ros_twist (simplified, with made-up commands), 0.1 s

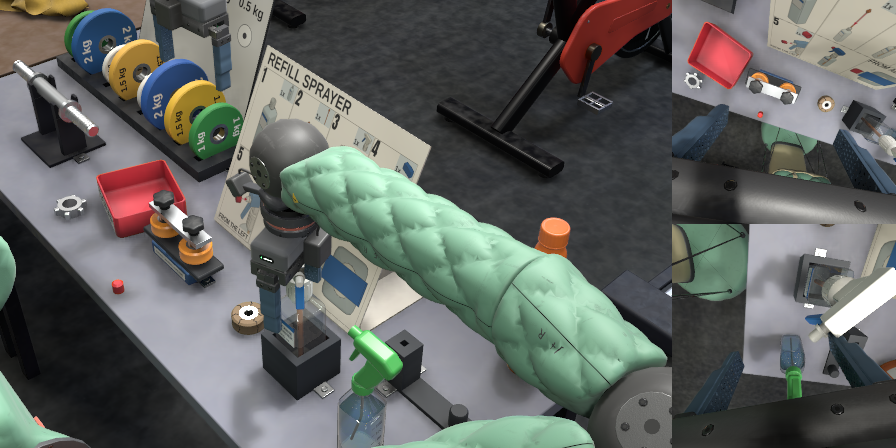R 458 -140 235, 0 0 -100, 97 25 0, 89. L 609 199 361, 0 0 -100, 0 -100 0, 110. Camera -117 -721 1028, 58 51 -64, 67 -74 1

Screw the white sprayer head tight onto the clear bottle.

right_twist: {linear: {x: -0.050, y: 0.162, z: -0.001}, angular: {x: 0.00, y: 0.01, z: 0.52}}
right_gripper: {position: 0.088}
left_twist: {linear: {x: 0.004, y: -0.001, z: -0.002}, angular: {x: 0.00, y: 0.00, z: 0.00}}
left_gripper: {position: 0.110}
